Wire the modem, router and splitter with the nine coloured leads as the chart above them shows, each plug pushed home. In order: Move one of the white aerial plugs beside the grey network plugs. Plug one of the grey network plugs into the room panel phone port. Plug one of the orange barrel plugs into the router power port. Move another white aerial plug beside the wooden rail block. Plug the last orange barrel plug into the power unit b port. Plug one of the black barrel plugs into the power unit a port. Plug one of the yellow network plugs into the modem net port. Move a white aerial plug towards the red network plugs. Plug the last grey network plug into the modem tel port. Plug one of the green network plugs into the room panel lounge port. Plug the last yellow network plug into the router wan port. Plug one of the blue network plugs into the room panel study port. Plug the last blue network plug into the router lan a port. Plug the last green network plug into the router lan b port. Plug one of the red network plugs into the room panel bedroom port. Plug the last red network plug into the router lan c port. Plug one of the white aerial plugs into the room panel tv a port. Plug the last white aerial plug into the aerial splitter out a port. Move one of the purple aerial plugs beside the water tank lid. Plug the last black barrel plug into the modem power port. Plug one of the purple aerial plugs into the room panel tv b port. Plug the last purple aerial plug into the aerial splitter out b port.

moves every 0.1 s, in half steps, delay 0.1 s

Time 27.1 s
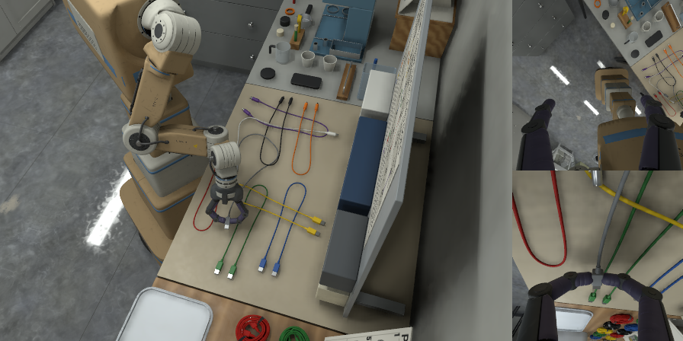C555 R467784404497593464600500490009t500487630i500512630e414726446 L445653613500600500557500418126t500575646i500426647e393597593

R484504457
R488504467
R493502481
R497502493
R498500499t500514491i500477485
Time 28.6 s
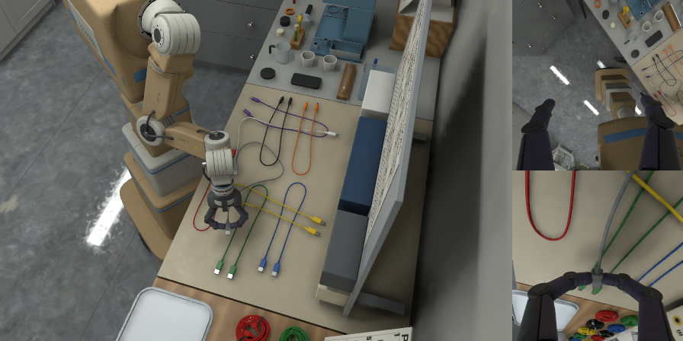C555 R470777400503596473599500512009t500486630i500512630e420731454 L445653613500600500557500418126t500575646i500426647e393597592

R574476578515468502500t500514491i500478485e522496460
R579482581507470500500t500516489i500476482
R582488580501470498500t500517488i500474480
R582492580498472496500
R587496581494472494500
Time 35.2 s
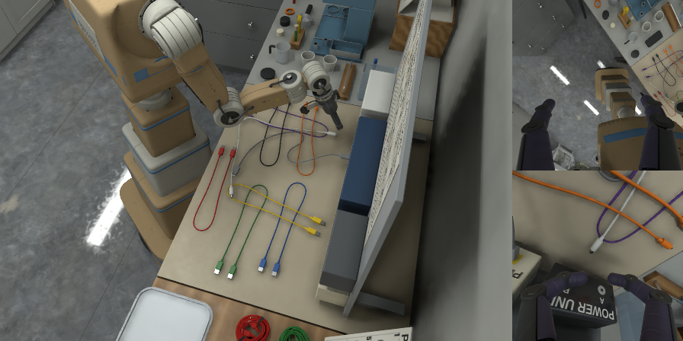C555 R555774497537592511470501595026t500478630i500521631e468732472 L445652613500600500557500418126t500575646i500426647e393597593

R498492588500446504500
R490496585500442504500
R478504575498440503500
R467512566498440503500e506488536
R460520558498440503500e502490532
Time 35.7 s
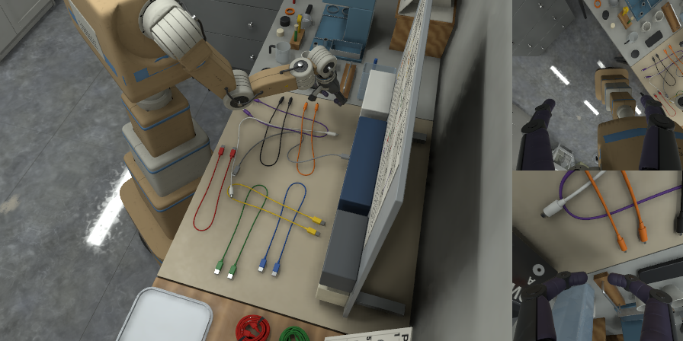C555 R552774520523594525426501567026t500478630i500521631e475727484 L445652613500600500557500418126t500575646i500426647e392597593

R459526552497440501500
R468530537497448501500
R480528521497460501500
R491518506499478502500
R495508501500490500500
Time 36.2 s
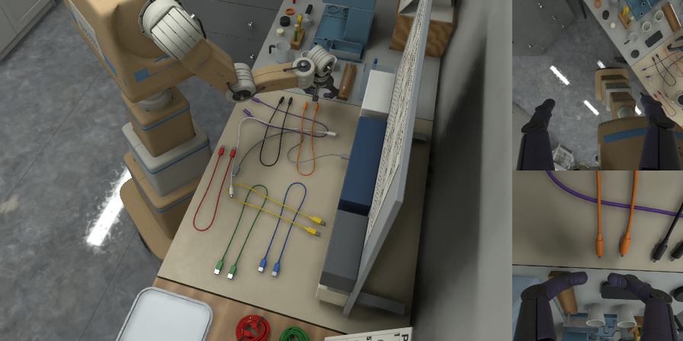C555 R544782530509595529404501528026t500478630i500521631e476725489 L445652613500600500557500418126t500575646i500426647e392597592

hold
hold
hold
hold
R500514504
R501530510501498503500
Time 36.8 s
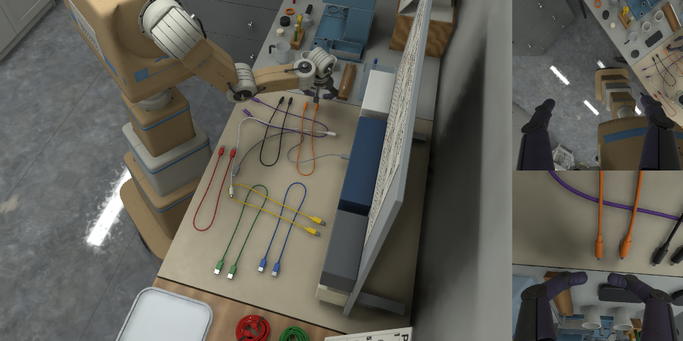C555 R544783531509595530403501526026t500478630i500521631e477725489 L445652613500600500557500418126t500575646i500426647e392597592

R500532507
R498526499500500500500
R493514489
R492504479
R490498475
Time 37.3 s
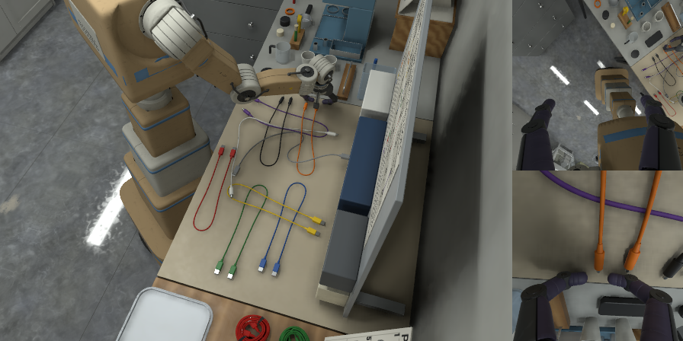C555 R544791530507595530403499525026t500478630i500521631e479724487 L445652613500600500557500418126t500575646i500426647e392597592

R491496473
R491498473
R491500476
R493498484
R496498495
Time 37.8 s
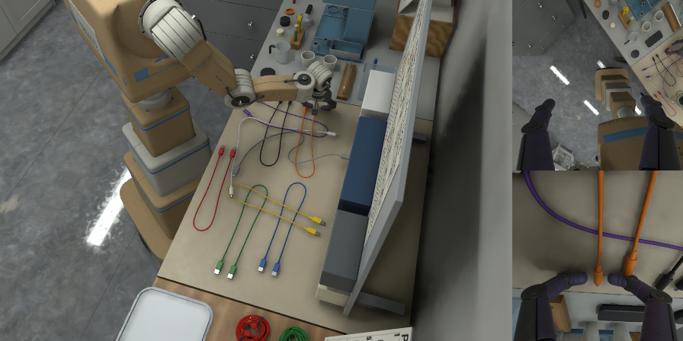C555 R543791524507595530403500525026t500478630i500521631e476727485 L445652613500600500557500418126t500575646i500426647e392597592

hold
hold
hold
hold
hold
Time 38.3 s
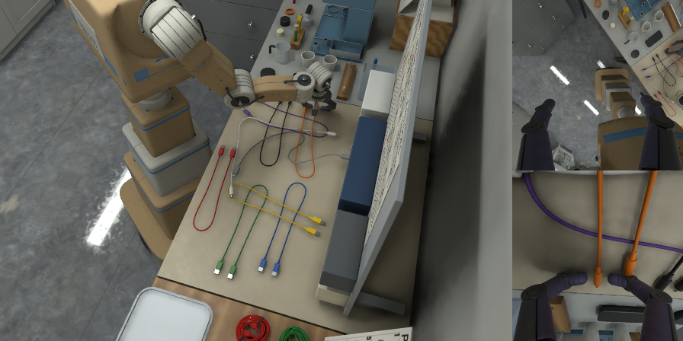C555 R542791524507595530403499525026t500478630i500521631e476727485 L445652613500600500557500418126t500575646i500426647e392597592

R499500502t500506500i500495500
R498504503499502497500
Rt500505500i500495500
R496502500t500503500i500495500
R498502499
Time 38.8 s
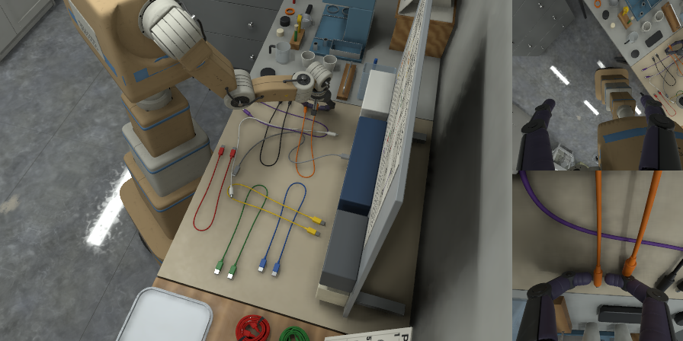C555 R543792524508595530403500526015t500484630i500516630e476727484 L444652613500600500557500418126t500575646i500426647e392597592

Rt500502500i500496500
Rt500502501i500496501
Rt500503501i500496501
Rt500501499i500496498
Rt500507495i500487492
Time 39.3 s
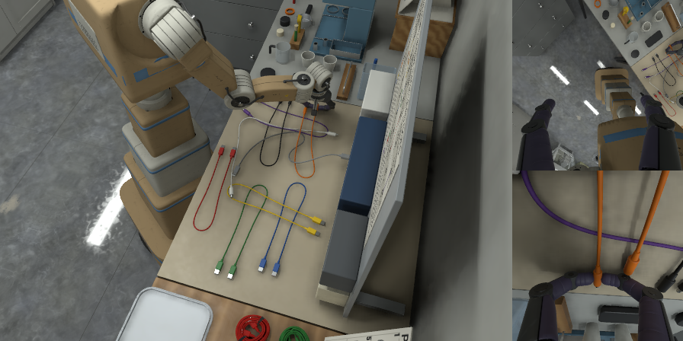C555 R543792524508595530403501526008t500487630i500512630e476727484 L445652613500600500557500418126t500575646i500426647e393597592

Rt500513490i500478484
R497496501t500515490i500477483
R498478503500504500500t500516491i500476484
R500456504500510500500t500514492i500478486
R502432492499528502500t500511494i500482489
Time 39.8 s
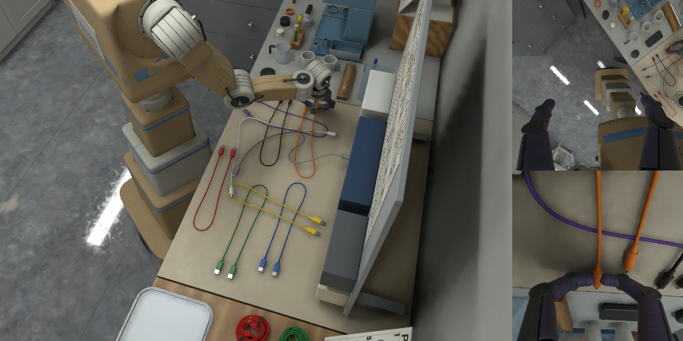C555 R543789525509595529404500528005t500489628i500510629e475727485 L445652613500600500557500418126t500575646i500426647e393597592

R508416475496544502500t500507497i500487493
R509420454493554503500t500509495i500485491
R511434439492558505500t500511493i500482488
R513446426494560506500t500513492i500480486
R512454416496560502500t500514491i500478484
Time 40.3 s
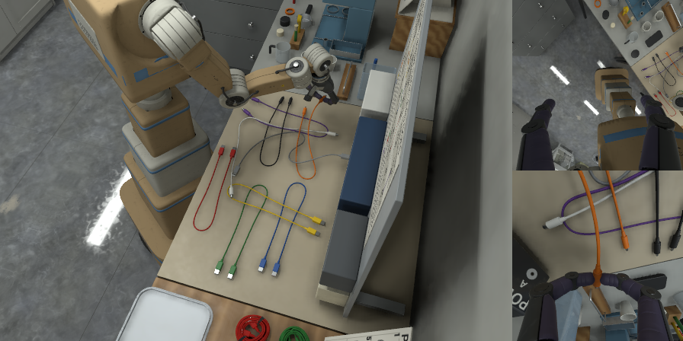C555 R546771514518596520425500566005t500488629i500510630e472728486 L445652613500600500557500418126t500575646i500426647e392597592

R509466412500558500500t500515489i500476481
R506472405502558497500
R503470403500558496500t500517489i500474481
R499466406500556496500e495508450
R495458408500554496500e501506449
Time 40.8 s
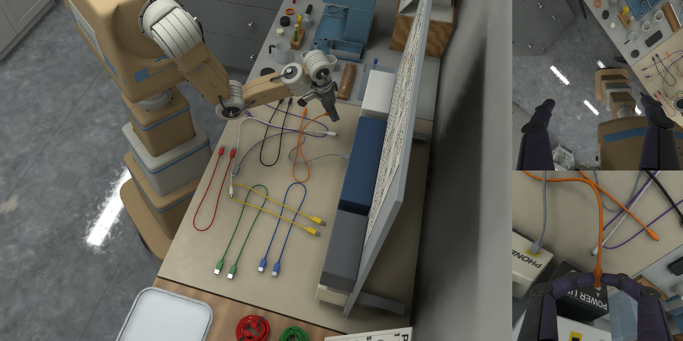C555 R548762489527596508470500595005t500489629i500510630e470731478 L445652613500600500557500418126t500575646i500426647e392597592

R492448409500552496500
R494444410499552497500
R499448413498550499500
R513470433498544499500
R524492456498534499500t500515490i500475482
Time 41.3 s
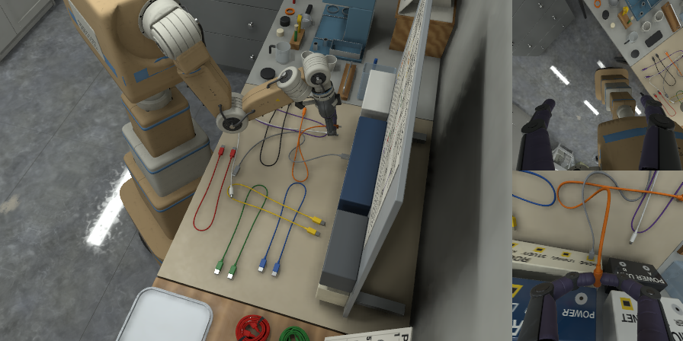C555 R548750465531595495517499598005t500489629i500511630e472731465 L445652613500600500557500418126t500575646i500426647e393597592

R522502479499520502500t500511493i500480487
R511502493500510500500t500508495i500485491
Rt500507496i500487492
R497496501498500499500
hold
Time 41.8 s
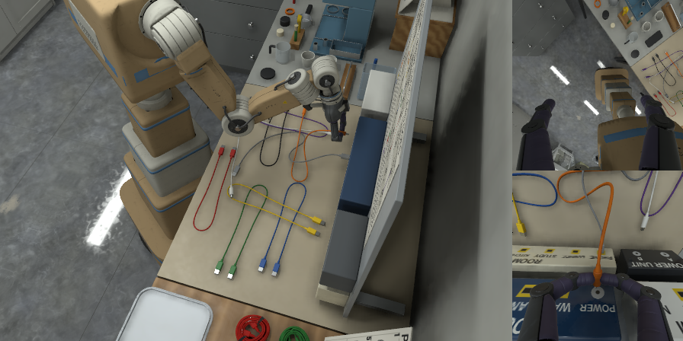C555 R553751460530595491531500595005t500488630i500510630e476729461 L445652613500600500557500418126t500575646i500426647e393597592

hold
R507500500503498507500
R515500498504496512500
R515498498504496509500
R511496497
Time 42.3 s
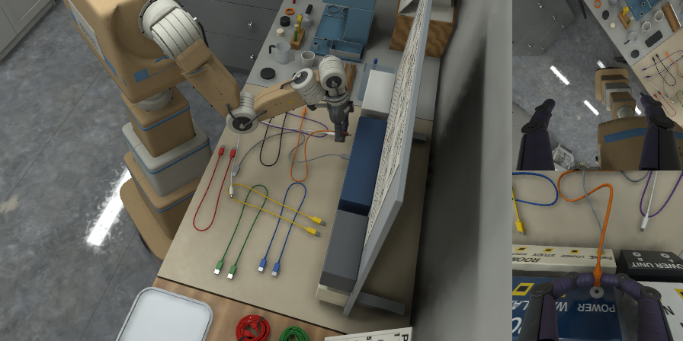C555 R555752460524597493529500596005t500488630i500510630e480727462 L445652613500600500557500418126t500575646i500426647e393597592

R507494497
R507494497
R509496496
R509496496
R508496498t500509494i500484490
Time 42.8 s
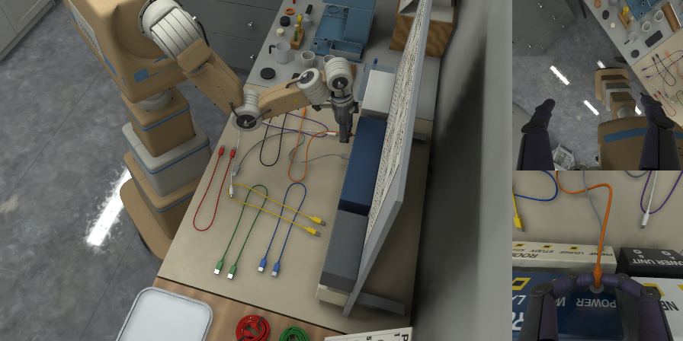C555 R557751459524597493529500596005t500488630i500510630e483725462 L444652613500600500557500418126t500575646i500426647e392597592

R505496499t500511493i500482488
R504496498t500513492i500479486
Rt500514490i500477483
Rt500517489i500474480
R507496497
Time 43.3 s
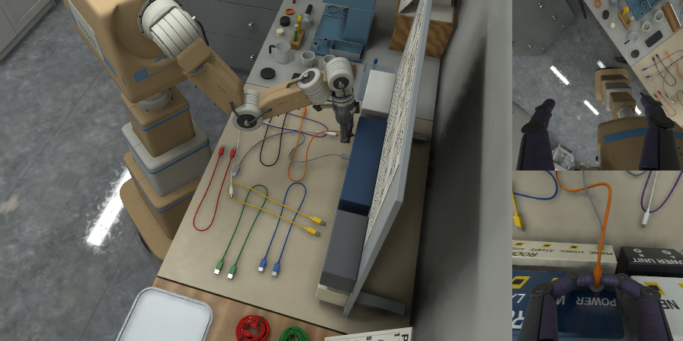C555 R558751459524597493529500596005t500489629i500510630e483725462 L445653613500600500557500418126t500575646i500426647e393597592

R509496496
R513496494
R516496493
R515496495
R512494496
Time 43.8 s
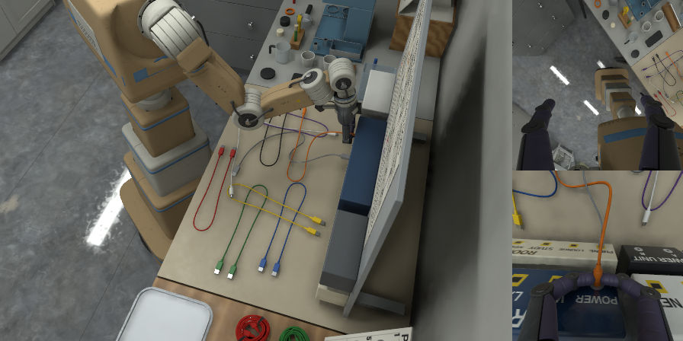C555 R559752459523597493529500596005t500489629i500510630e484724462 L444653613500600500557500418126t500575646i500426647e393597592

hold
hold
hold
R507496497
R498498499500500500500t500513491i500479486
Rt500505497i500492496
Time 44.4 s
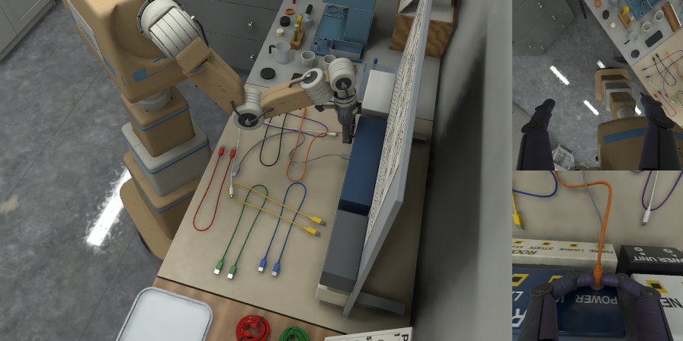C555 R559752459524597493529500596005t500489629i500510630e485724462 L444653613500600500557500418126t500575646i500426647e393597592

Rt500499500i500501500
Rt500497500i500503500
Rt500495500i500505500
Rt500492500i500508500
Ri500507500
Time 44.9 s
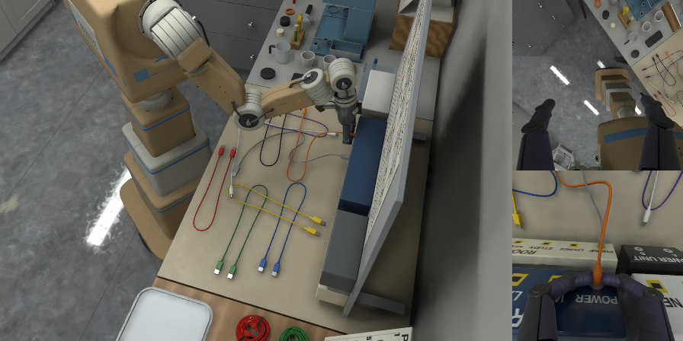C555 R560752459523597493529500596011t500485629i500513630e485724462 L445653613500600500557500418126t500575646i500426647e393597592

R495496501t500497500i500504500
hold
hold
R497494501
R489484503
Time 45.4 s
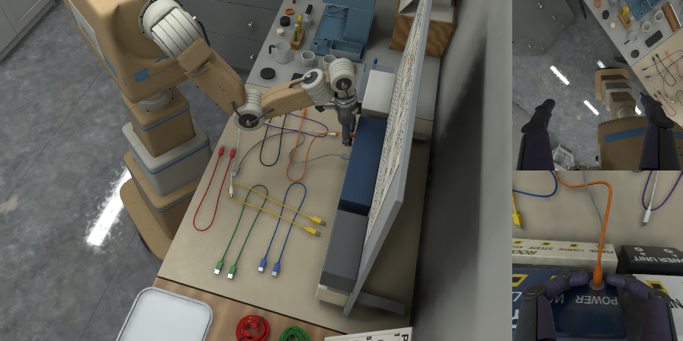C555 R559752459523597493529500596023t500480629i500519630e484724462 L445652613500600500557500418126t500575646i500426647e392597592

R481470507t500498500i500502500
R470458515499500497500
R472464516500498496500
R485482509
hold
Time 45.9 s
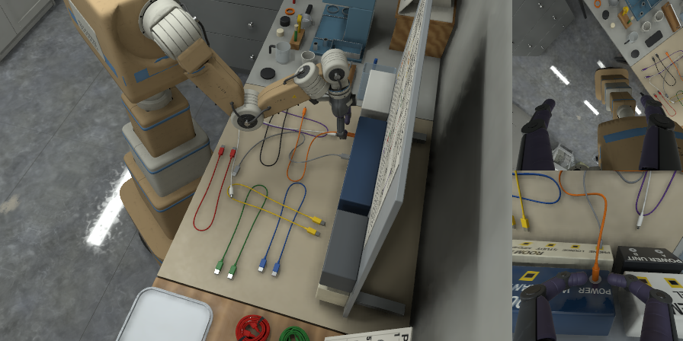C555 R555745461525596493528500596026t500478629i500521630e483725463 L445652613500600500557500418126t500575646i500426647e392597592

hold
hold
R472500546496498488500
R450508594491494476500
R450522610492490471500
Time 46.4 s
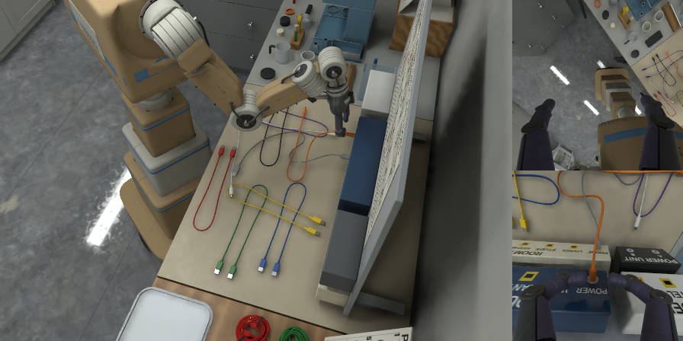C555 R553745465528596492527500596027t500478629i500521630e480727463 L445652613500600500557500418126t500575646i500426647e392597592

R460538604493488473500
R466552601496486476500
R467560600500482481500
R471570594503474490500
R477576580504472500500
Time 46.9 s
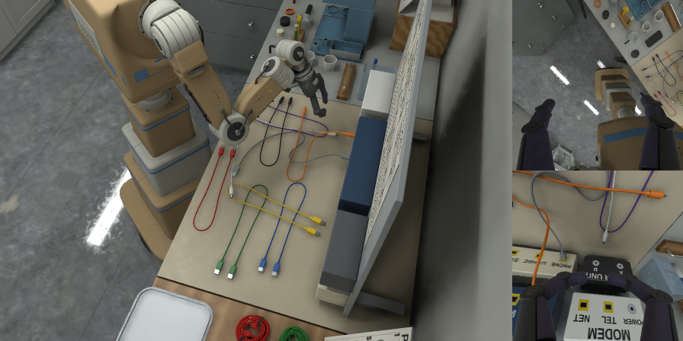C555 R543756493551586490517502599027t500478629i500521630e471730452 L445652613500600500557500418126t500575646i500426647e393597592

R497584555503480514500
R519580519503494523500
R540558477505516526500
R552534445504532524500
R546526444505534519500
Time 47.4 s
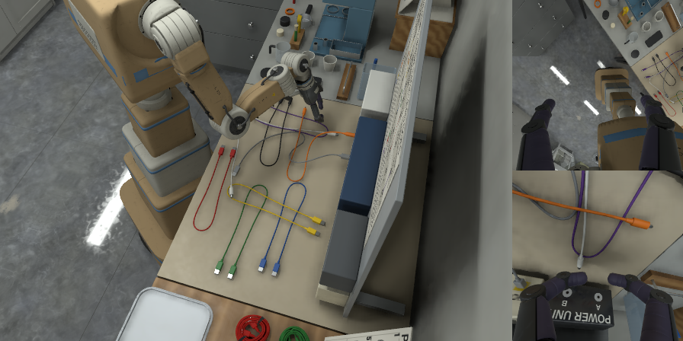C555 R546776502540592496509501600027t500478629i500521630e471731461 L445653613500600500557500418126t500575646i500426647e393597592

R532524456503526511500
R515518476501514505500
R503508490
hold
R497498501
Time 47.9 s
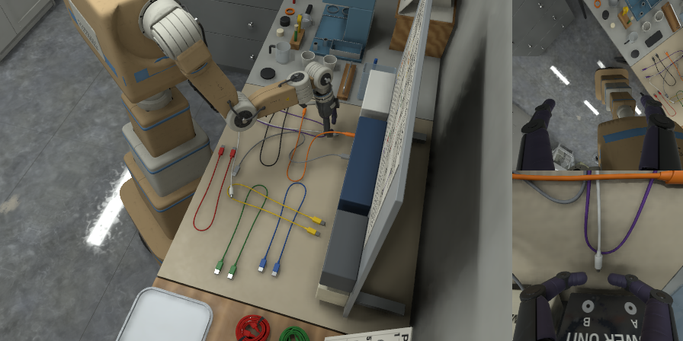C555 R553783492529595492527500596027t500478629i500521630e476729466 L445652613500600500557500418126t500575646i500426647e392597592

hold
hold
R496514500
R495530501
R495532501501498498500
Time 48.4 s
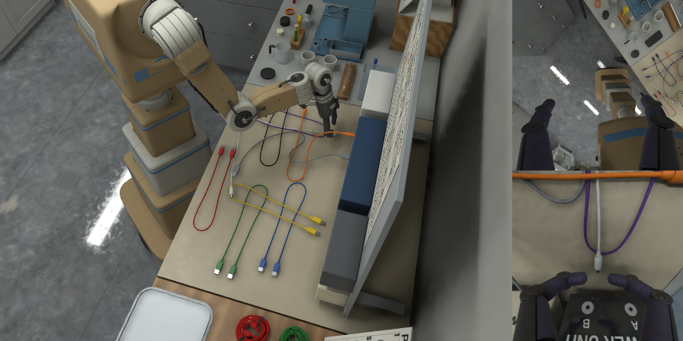C555 R553784492529595491527500596027t500478629i500521630e476729465 L445652613500600500557500418126t500575646i500426647e393597592

R497526501t500506500i500495500
R497520501
R497514501i500495500
Rt500503500i500495500
Rt500502501i500496501
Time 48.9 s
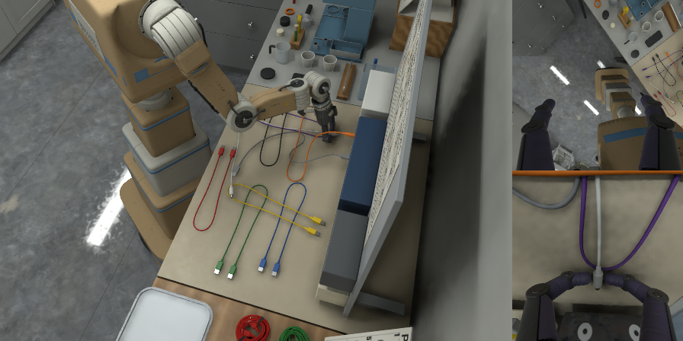C555 R553792493530595492527500596017t500483629i500517630e476729465 L445652613500600500557500418126t500575646i500426647e393597592

Rt500502501i500496501
Rt500503501i500496501
Ri500500501
Rt500504497i500491495
Rt500510493i500481488
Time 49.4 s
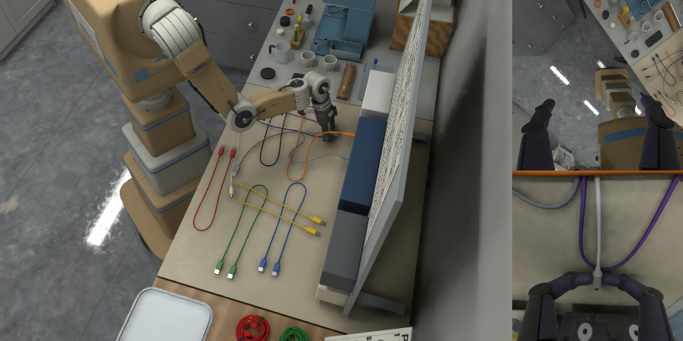C555 R553792493530595492527500596010t500486630i500513631e476729465 L445652613500600500557500418126t500575646i500426647e393597592

Rt500515489i500475481
Ri500477483
R496496500t500516490i500475483
R496480500t500513493i500479487
R498462503498496499500t500510495i500483490
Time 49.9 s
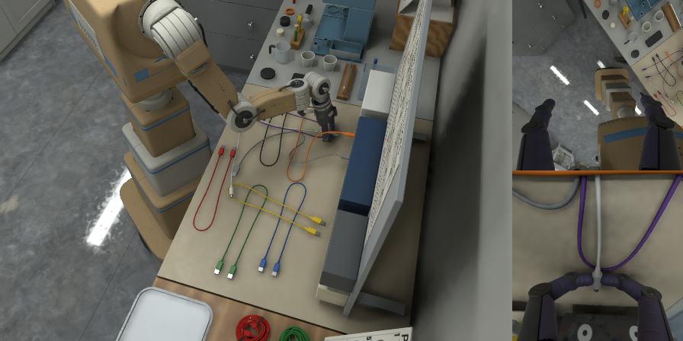C555 R553792493530595492527500596006t500488628i500510629e476729465 L445653613500600500557500418126t500575646i500426647e393597592

R501450517498480499500t500506497i500488494
R504450533498460499500
R506468548500444500500t500508495i500487492
R508488556500436500500t500510494i500484490
R507498558500436500500t500512493i500482488
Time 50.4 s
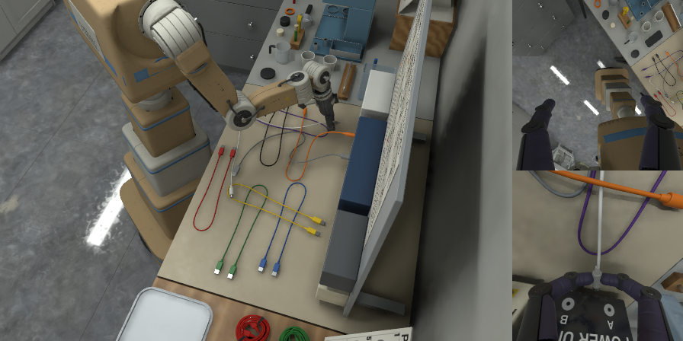C555 R554782499531595500500500600007t500487629i500510630e476729468 L445652613500600500557500418126t500575646i500426647e393597592

R506500560500436500500t500513491i500480486
R506504560500434500500t500515490i500477484
R506506560500436500500t500516489i500475482e537474527
R507514561502436501500e544468527
R506522555502440501500
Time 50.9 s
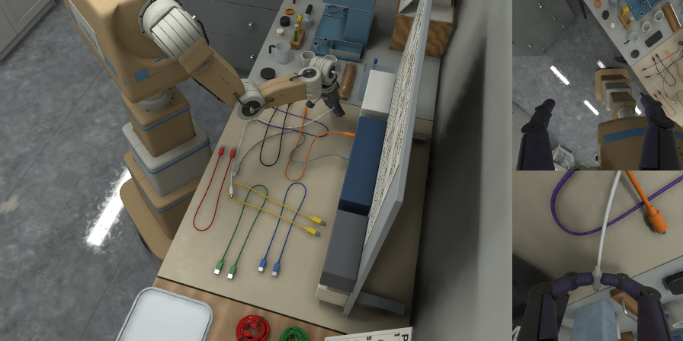C555 R556784516526595516443501582006t500488629i500510630e483725474 L445652613500600500557500418126t500575646i500426647e392597592

R503526537501454498500
R500524519501474498500
R499514506501488498500
Rt500512492i500481487
Rt500504498i500492497
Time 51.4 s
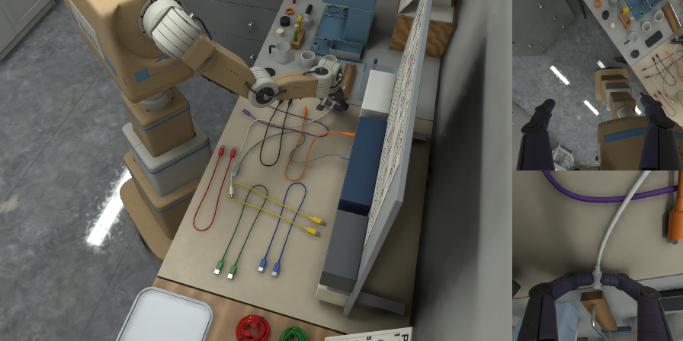C555 R557791525519595525418501557006t500488629i500510630e491718478 L445652613500600500557500418126t500575646i500426647e392597592

Rt500499500i500501500
Rt500497500i500503500
Rt500495500i500504500
Rt500490501i500510500
Rt500493500
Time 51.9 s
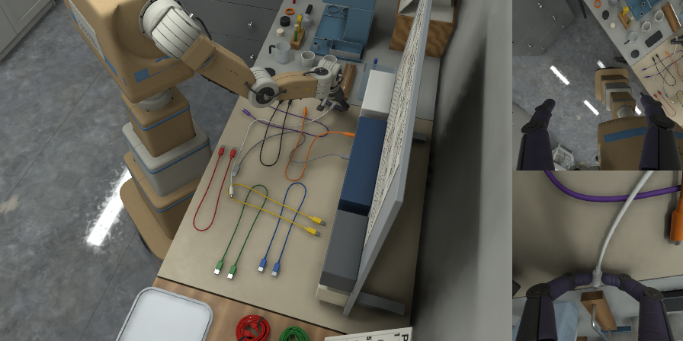C555 R557791525519595525418501557012t500484630i500513630e491718478 L445652613500600500557500418126t500575646i500426647e392597592

Rt500497500i500506500
hold
hold
R497494501
R497484501
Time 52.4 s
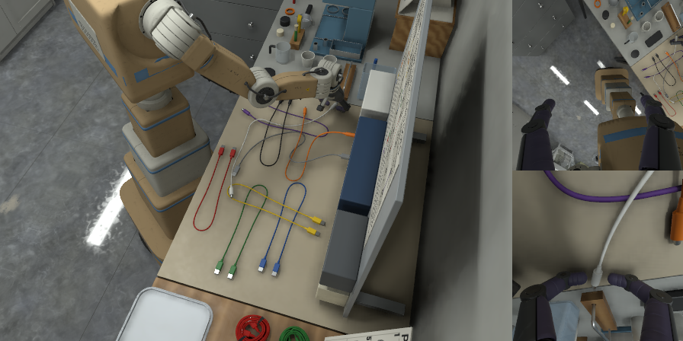C555 R557791525519595525418501557027t500478630i500521631e491718478 L445652613500600500557500418126t500575646i500426647e392597592

R497472501
R496462500
R496458500
R497470501
hold
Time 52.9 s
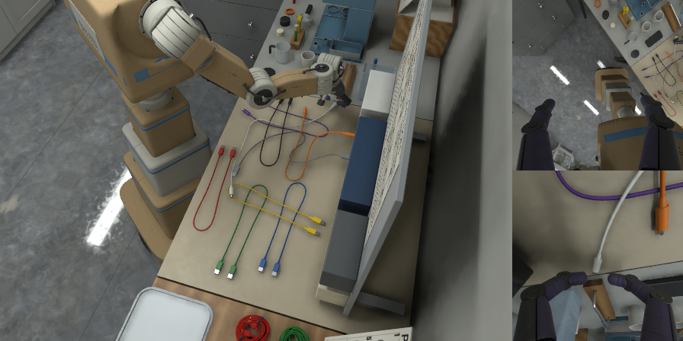C555 R557783525519595525418501557027t500478630i500521631e490719478 L445652613500600500557500418126t500575646i500426647e392597592

hold
hold
R489482498500498504500
R476470497499496506500
R449468495498492503500
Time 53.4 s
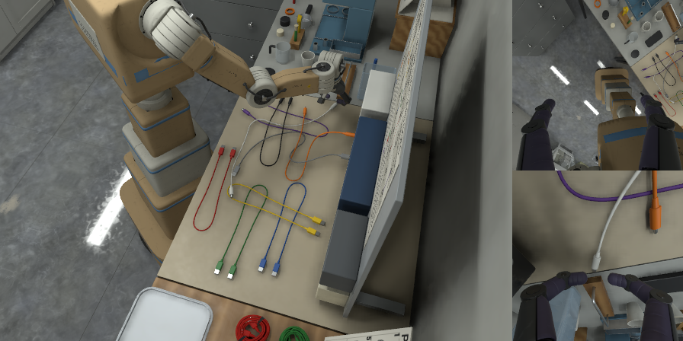C555 R556781525517595525418500557027t500478630i500521631e491719478 L445652613500600500557500418126t500575646i500426647e392597592

R422472490499490502500
R407486483500486500500e425540534
R409504480500480500500e417534541
R425520480500478500500e432524527
R447526487500482500500e457516505
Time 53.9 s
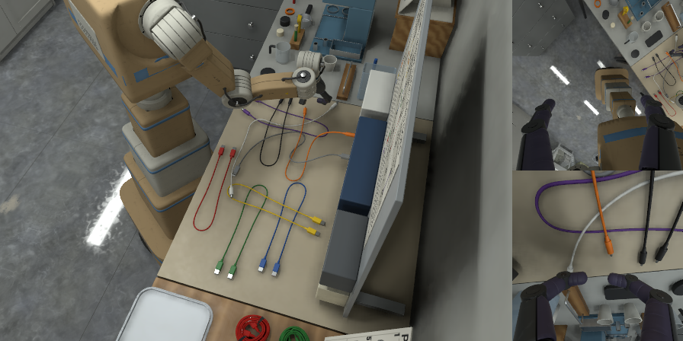C555 R536778521514595528411500546027t500478630i500521631e475727485 L445652613500600500557500418126t500575646i500426647e392597592

R474520493499488502500e483510494
R490510497
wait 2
R497496501
hold
R497500501
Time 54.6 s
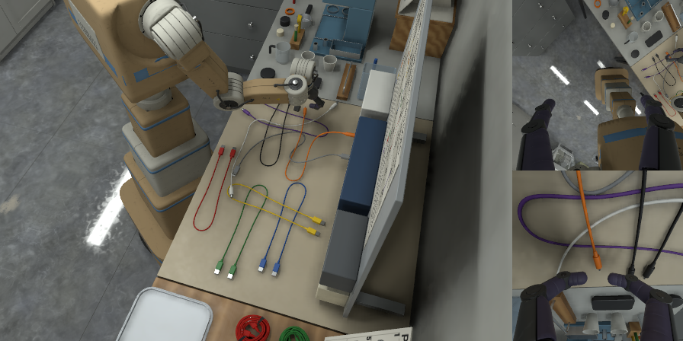C555 R532783520511595528408499539027t500478630i500521631e469730485 L445653613500600500557500418126t500575646i500426647e393597592

R499514502501500498500
R500530500
R499534497501500498500
R497530498t500506500i500495500
R498522499
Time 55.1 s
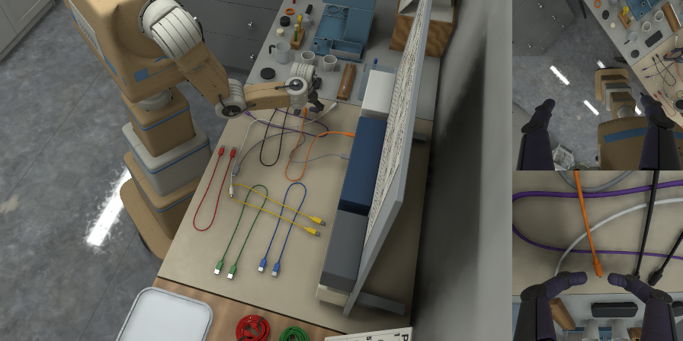C555 R532788520512595528408500539027t500478630i500521631e470731478 L445652613500600500557500418126t500575646i500426647e392597592

R498514499i500495500
R496506500t500502500i500495500
R497502498t500502500i500495500
Ri500496501
Rt500502501i500496501
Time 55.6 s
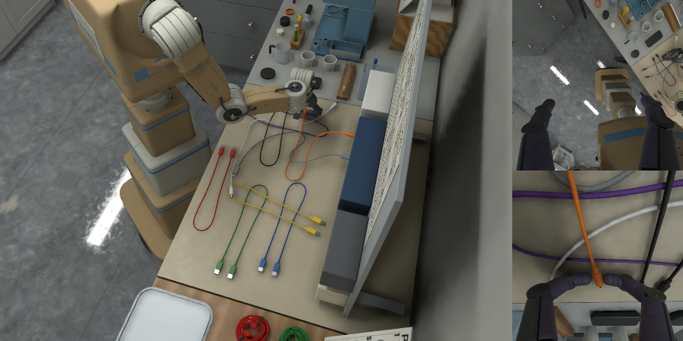C555 R532792520512595529408500539013t500485629i500514630e470731474 L444652613500600500557500418126t500575646i500426647e393597592

Rt500498501i500501501
Rt500504498i500492496
Rt500511493i500482488
Rt500516490i500476483
Ri500478484
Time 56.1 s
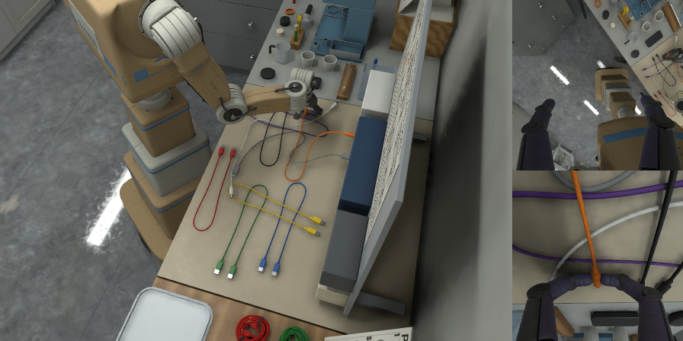C555 R532792520512595529408500539007t500487628i500510629e470731474 L445653613500600500557500418126t500575646i500426647e393597592

R497494501t500514492i500476483
R497478501500504500500
R500458500500512500500t500513493i500478485
R513440494500528500500t500510495i500481488
R528430489500544500500t500512494i500479486
